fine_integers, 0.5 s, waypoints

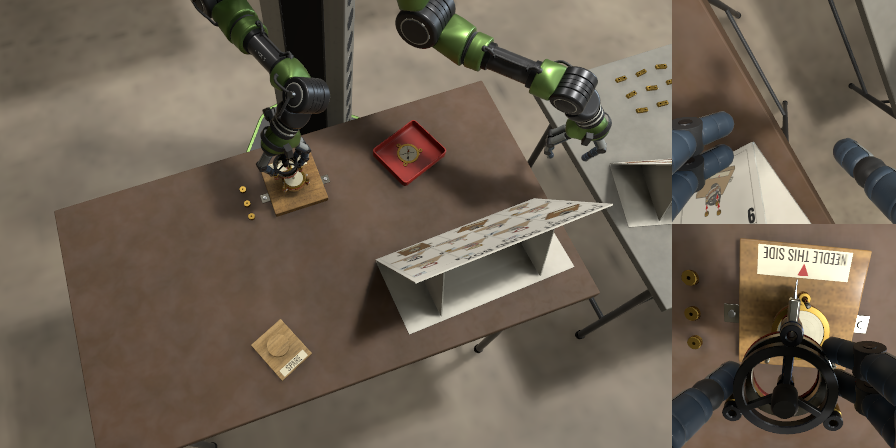R 420 110 138, 0 0 -100, -71 70 0, 50, tips 0 -34 145, 12 32 147, -12 34 147. L 206 751 134, 0 0 -100, -5 100 0, 64, tips 0 41 145, 12 -40 147, -12 -40 146. Base. Camera 1036 419 1341, -38 -12 -92, -27 96 -1
41954,10995,13793,12167,-28955,50,5043,0,-3429,14540,1152,3220,14673,-1151,3430,14664,20636,75136,13396,729,-31368,51,6382,0,4079,14509,1152,-4018,14691,-1151,-4006,14631,0,0,0

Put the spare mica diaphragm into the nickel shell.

40625,12195,11046,12177,-28962,-24,3495,0,-2466,14356,1152,2586,14568,-1152,2523,14546,20640,75108,13417,728,-31371,55,6447,0,4104,14510,1152,-3992,14687,-1152,-4040,14634,5,-10,-1
